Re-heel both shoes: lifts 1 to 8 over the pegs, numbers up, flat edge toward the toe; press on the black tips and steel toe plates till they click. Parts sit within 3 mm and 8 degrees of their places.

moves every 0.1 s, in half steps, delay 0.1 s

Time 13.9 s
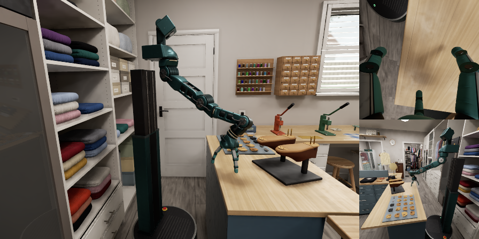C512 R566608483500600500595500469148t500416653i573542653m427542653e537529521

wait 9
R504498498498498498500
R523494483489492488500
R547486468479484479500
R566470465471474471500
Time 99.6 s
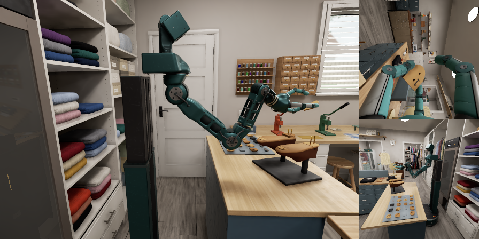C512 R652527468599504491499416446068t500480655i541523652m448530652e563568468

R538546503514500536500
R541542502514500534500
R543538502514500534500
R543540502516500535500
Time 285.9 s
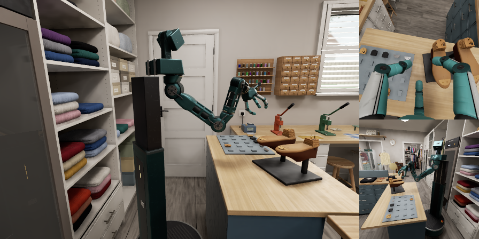C512 R625542543564577505475527407059t500473652i536521653m461523653e559563526

B494499588
B494499587
B494499587
B494499585
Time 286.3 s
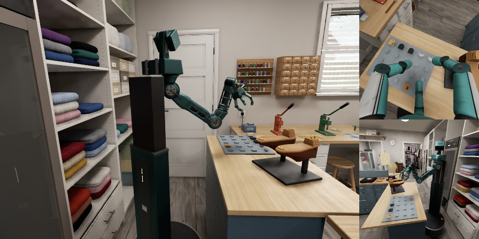C512 R615542579560577521500527404059t500473652i536521653m461523653e556563546

B494499584
B494499582
B494499579
B495499574
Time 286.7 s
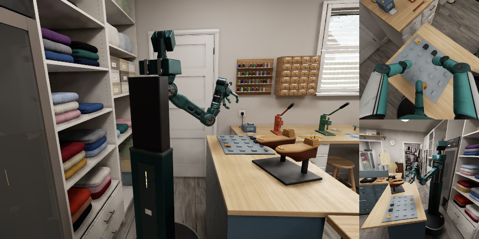C512 R597542610553577535523527407059t500473652i536521653m461523653e548563564

B495499570
B496499566
B496500561
B496500556
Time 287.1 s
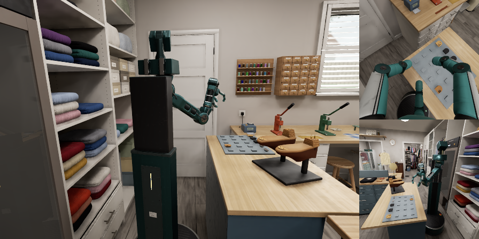C512 R577542632545577546541527413059t500473652i536521653m461523653e538563576

B496500550
R500500498 B497500545
R502500498 B498500538
R502500498 B498500531
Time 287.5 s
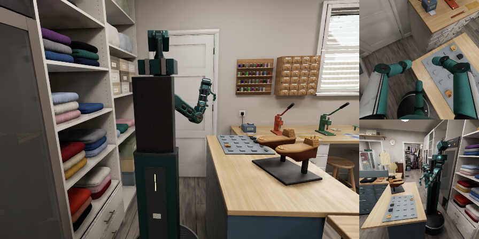C512 R562542643539577551552527419059t500473652i536521653m461523653e529563584

B498500524
B499500517
R502500498 B500500510
B503500503
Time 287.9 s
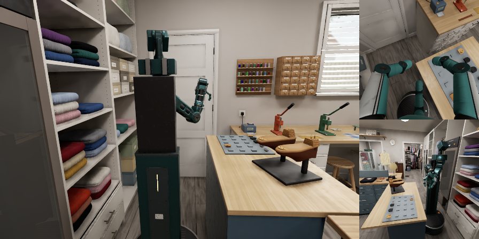C512 R553542649535577554558527424059t500473652i536521653m461523653e524563588

B514500500
R500500502500502500500 B530500500
B543500501
B547500502
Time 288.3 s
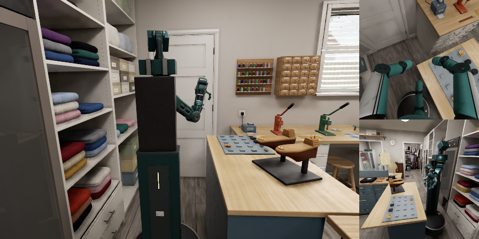C512 R554541655535576554558528423059t500473652i536521653m461523653e524563593

B542500501
B529500501
hold
B501500496
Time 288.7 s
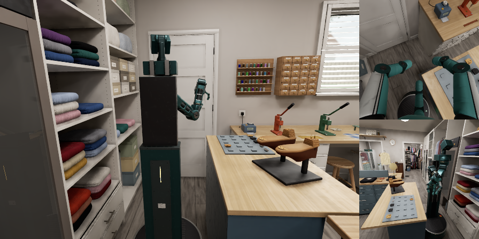C512 R554543675535577553558527423059t500473652i536521653m461523653e525563611

B499500488
B500500480
B501500473
R504506511 B502500467
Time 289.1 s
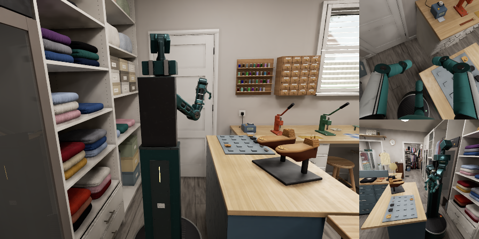C512 R558541668537576553555527421059t500473652i536521653m461523653e527563610

B503500461
B504500455
B504500449
R500500498 B504500444
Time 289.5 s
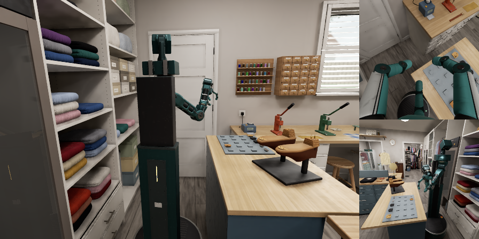C512 R573542659543577548546527415059t500473652i536521653m461523653e534563604

B504500439
B504500434
R502500498 B504500429
B505499425
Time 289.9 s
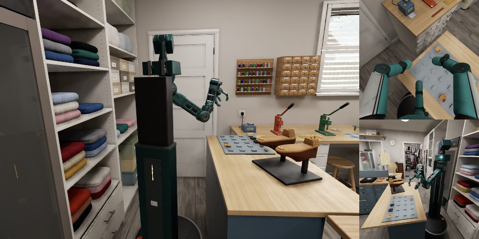C512 R590542644550577540532527409059t500473652i536521653m461523653e543563594

R499498496 B505499422
B505499420
B506499417
B506499415
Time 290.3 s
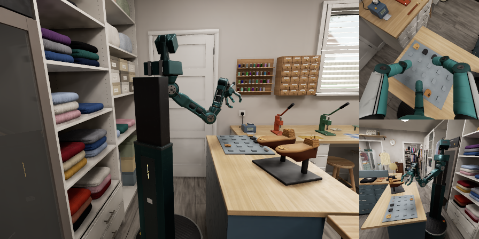C512 R611542612558577526507527404059t500473652i536521653m461523653e552563579

B506499413
B505499413
B506499413
B506499414
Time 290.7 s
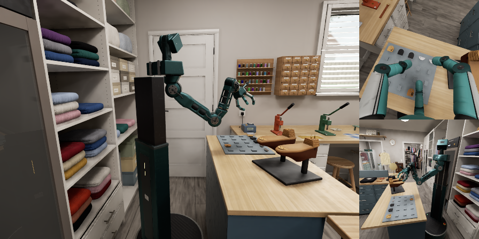C512 R624542578563577511483527405059t500473652i536521653m461523653e559563560

B506499415
B505499415
R500500500 B505499417
B505499421
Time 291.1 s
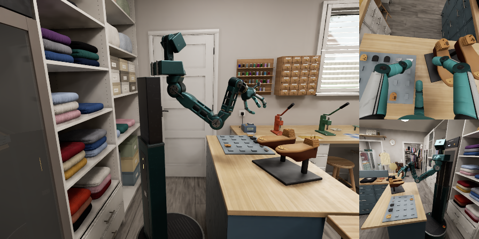C512 R628542542564577495460527413059t500473652i536521653m461523653e560563541

B505499424
B504499427
B504499432
B504499436
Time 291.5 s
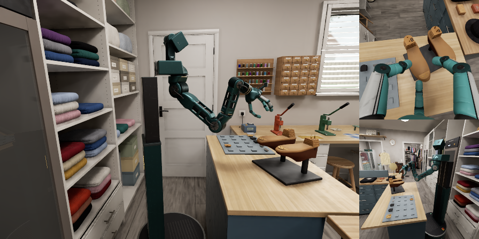C512 R623542509561577481442527424059t500473652i536521653m461523653e557563523

B504499441
B503499446
R501500503 B503499453
B502499458
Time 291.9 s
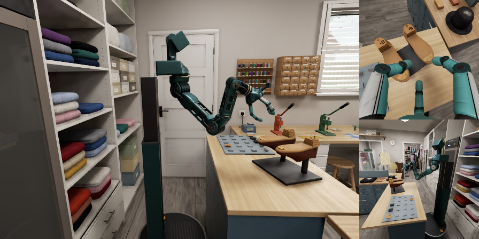C512 R615542486557577471430527434059t500473652i536521653m461523653e552563510

B502499465
B502499471
B501499478
B500499485
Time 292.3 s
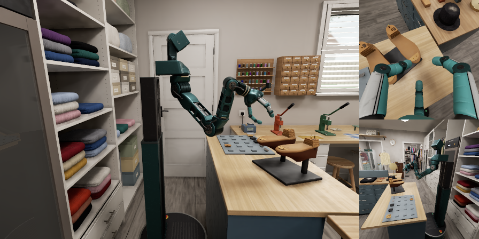C512 R609542475554577466424527441059t500473652i536521653m461523653e548563503

R502500502 B500499492
hold
hold
hold
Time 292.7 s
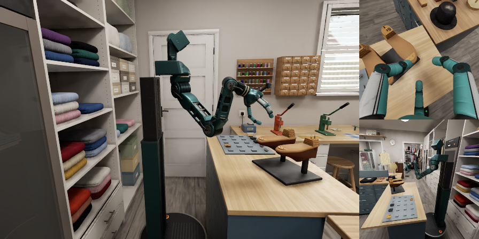C512 R607542471553577464422527443059t500473652i536521653m461523653e546563502

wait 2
B500500500
R500508500e500508500
R500522500e500522500
R500540500e500538502
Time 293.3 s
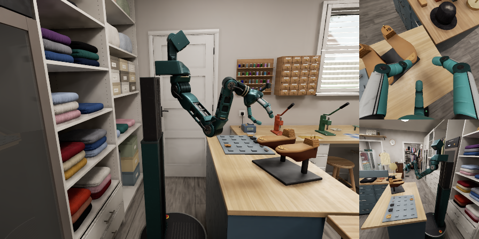C512 R607542471553577464422527443059t500473652i536521653m461523653e546564502

R500550500e497548504
R500552500e497550504
R500548500e498548502
R500542500e500542500
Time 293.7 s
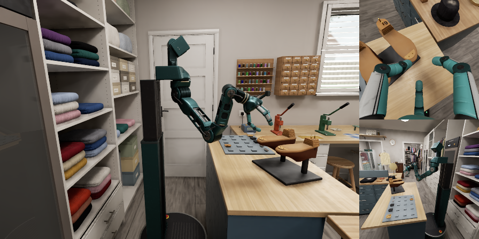C512 R607552471553577464422527443059t500473652i536521653m461523653e546573502

R500540500e500540500
R500538500e500540500
R500538500e500540500
R500536500e502538498
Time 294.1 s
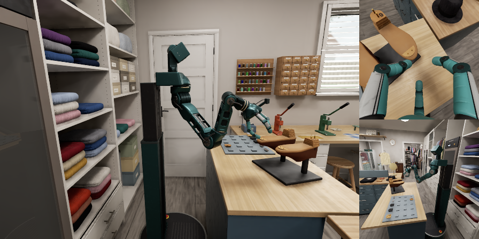C512 R607560471553577464422527443059t500473652i536521653m461523653e546582503

R500528500e505532495
R500514502e505518495
hold
R500500500
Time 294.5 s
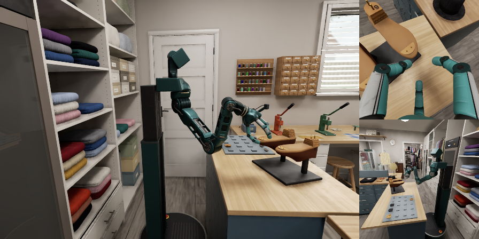C512 R607567471553577464422527443059t500473652i536521653m461523653e546589502

R500502500
hold
Rt500490500i498499500m506497499
Rt500481500
hold
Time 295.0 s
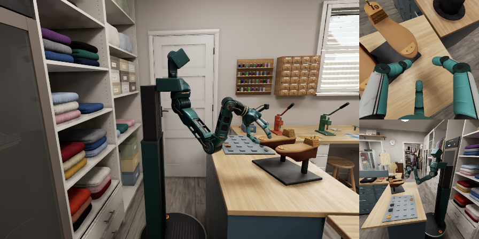C512 R607567471553577464422527443059t500471652i535520653m462522653e546588502

Rm502499500
hold
hold
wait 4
R529490498484494499500
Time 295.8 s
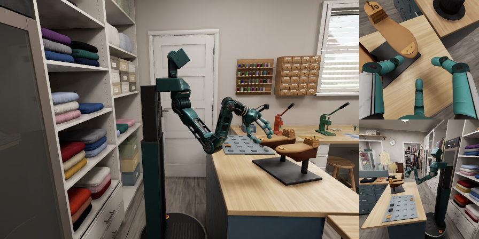C512 R607567471553577464422527443066t500454652i534520653m466519652e546589502

R560482494465488499500
R588474498449482500500
R602472503441480500500
R606472512434478501500
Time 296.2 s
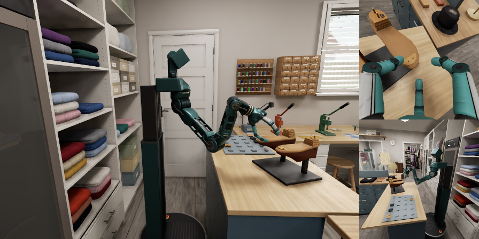C512 R618564470556568453427514433066t500454652i534520653m466519652e552587505

R604472521432476502500
R599474535432474504500
R597474545431472506500
R593478556431472508500
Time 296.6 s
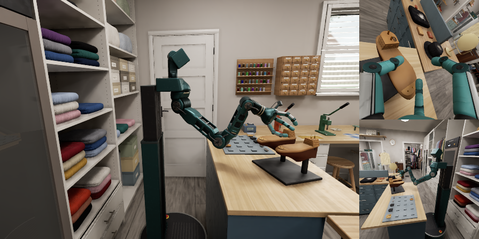C512 R637558472564546438438483424066t500454652i534520653m466519652e562585516

R585478563433472509500
R579480572433472509500
R574480579437472507500
R567482583439472510500
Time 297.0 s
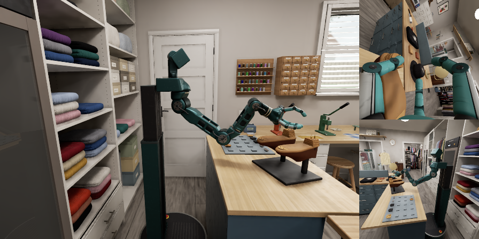C512 R659552486576515437457438434066t500454652i534520653m466519652e569584527

R562484586441474510500
R557490591441474510500
R552498594443472511500
R546512595445472511500
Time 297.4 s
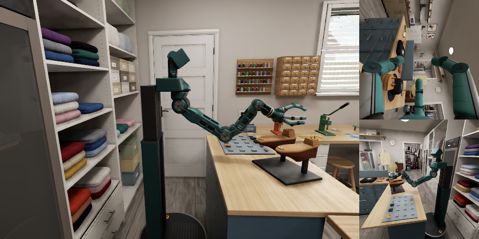C512 R672548505587496450473412460066t500454652i534520653m466519652e573583537

R541524596447474509500
R535532597449474510500
R533532599449474510500
R529534598449474510500
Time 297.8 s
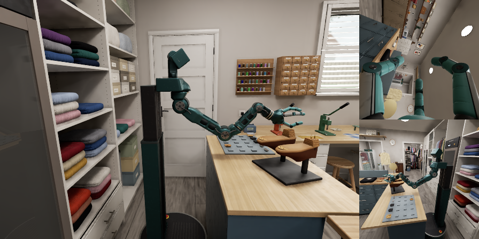C512 R682552526595487472485401494066t500454652i534520653m466519652e574584546

R524532599449474510500
R518530600449474512500
R516528601449474512500
R511528602449474510500
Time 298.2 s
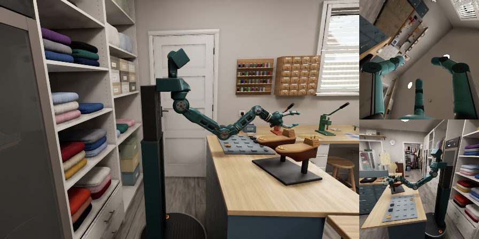C512 R687559547599489495490405529066t500454652i534520653m466519652e573585555

R507530604447472509500
R503532603447472509500
R499534602447472511500
R495532603445472511500
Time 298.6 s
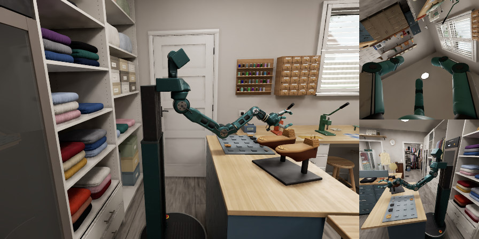C512 R689566570598499518488421561066t500454652i534520653m466519652e573585563

R491532602441470510500
R485532601441470510500
R479534600439468510500
R476534597437468507500
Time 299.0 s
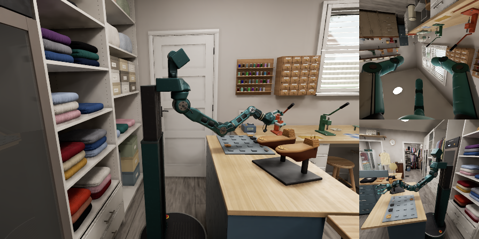C512 R687573592592518535477451584066t500454652i534520653m466519652e572583572

R473534592435468507500
R468536587435468507500
R465536581435468507500
R462538576433470507500
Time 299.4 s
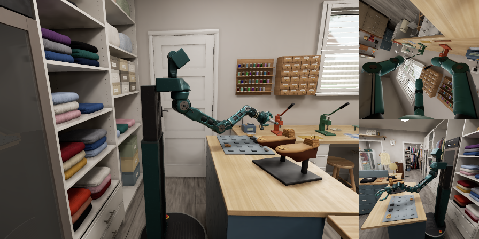C512 R681581612581541541458491590066t500454652i534520653m466519652e570582581

R461536570434470505500
R460538565434470505500
R459538559434470503500
R458542555434470501500
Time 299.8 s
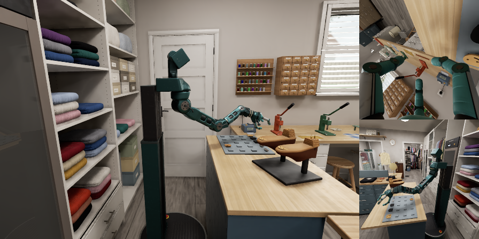C512 R673590626571563533439530573066t500454652i534520653m466519652e567581590

R457544550434470501500
R457544548433470498500
R460544547433472496500
R463542539442476494500
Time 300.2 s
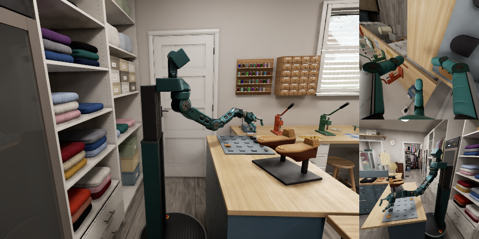C512 R664599637565575513427558536066t500454652i534520653m466519652e561581598

R471536533452480494500
R482522517472488498500
hold
R500500498
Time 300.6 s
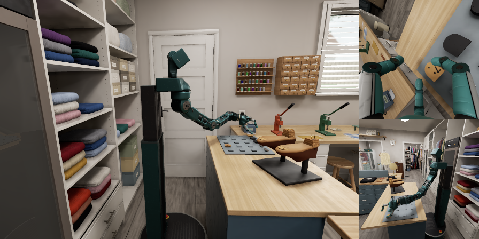C512 R658606643567574496426567504066t500454652i534520653m466519652e557582602

hold
hold
hold
R502524502
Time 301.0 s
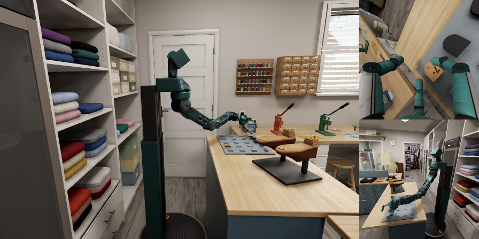C512 R658606643567575496426567504066t500454652i534520653m466519652e557582602

R504546503
R502546500
R500530500
R500516500
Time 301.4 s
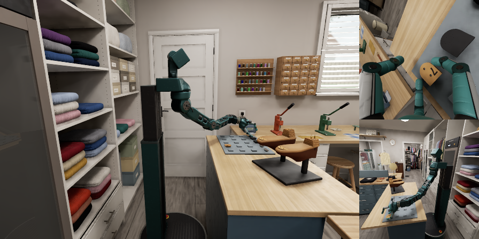C512 R658614644567575496426567504066t500454652i534520653m466519652e557582602

hold
hold
Ri493496500m507496500
hold
Ri493496500
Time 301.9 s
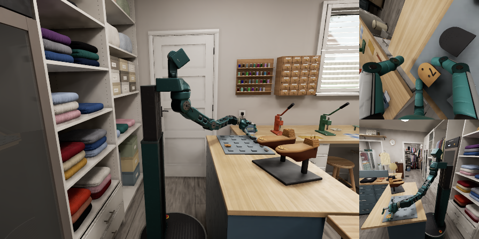C512 R658615644567575497426567504066t500454652i534520653m466519652e557582602

Ri495497499m504498500
Ri493496498m506496499
Ri491495498m509495499
Ri489494497m511494497
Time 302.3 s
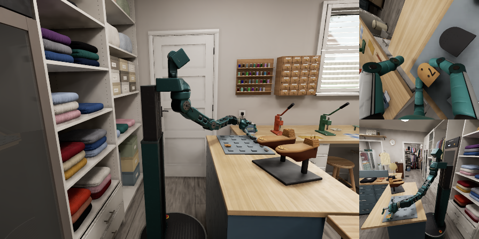C512 R658615644567575497426567504059t500454652i529517653m470517653e557582602

Ri488493496m513493496
Ri487493496m514492495
hold
hold
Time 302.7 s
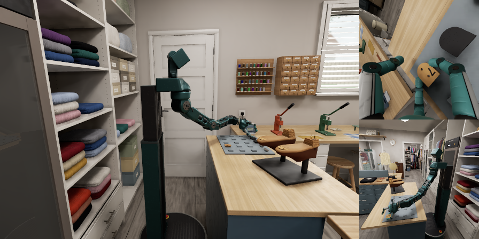C512 R658615644567575497426567504058t500454652i528516653m471517653e557582602

R502466498506502499500
R507436495516504501500
R520434492538510504500
R533452486558518508500
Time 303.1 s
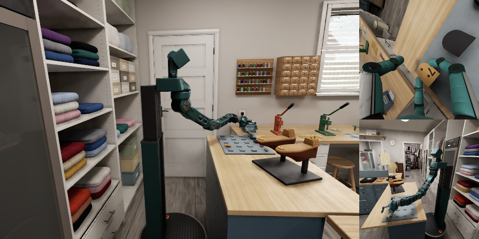C512 R659609643567575500426566508058t500454652i528516653m471516653e557582602

R542462482570522508500
R543466480572522507500
R542472476571524504500
R545472472571526502500
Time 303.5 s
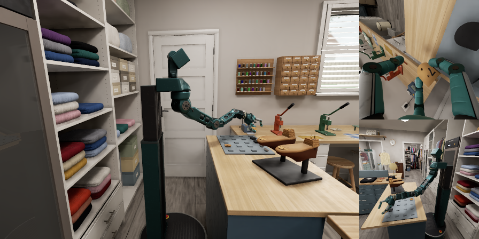C512 R666600641564572525427549546058t500454652i528516653m471516653e563579597

R546472467571526502500
R547472463571526502500
R546474454569526500500
R545474450569528500500
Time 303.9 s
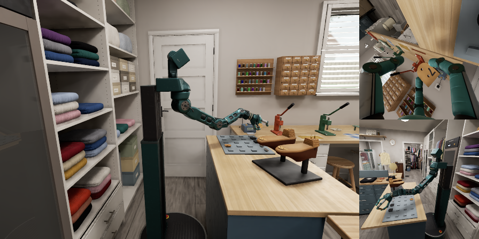C512 R676594635570555546438515577058t500454652i528516653m471516653e568578590

R545472442569528500500
R546464438569528500500
R544456427570530498500
R543448421570530498500
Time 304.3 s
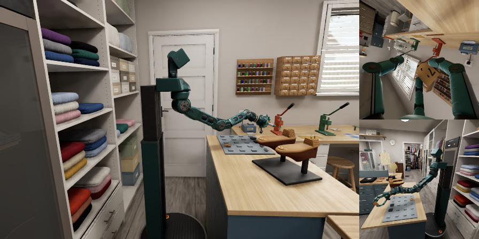C512 R686587623580529552455473585058t500454652i528516653m472516653e572578583

R538448414568530498500
R535450409568532498500
R532454405566532497500
R528456402566530497500
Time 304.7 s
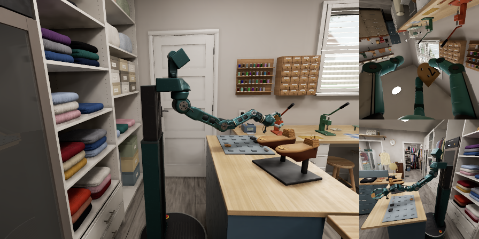C512 R695575605591503541471434569058t500454652i528516653m472516653e575577576

R523460401564528497500
R520464396562530496500
R516468395562530496500
R512472394562530496500
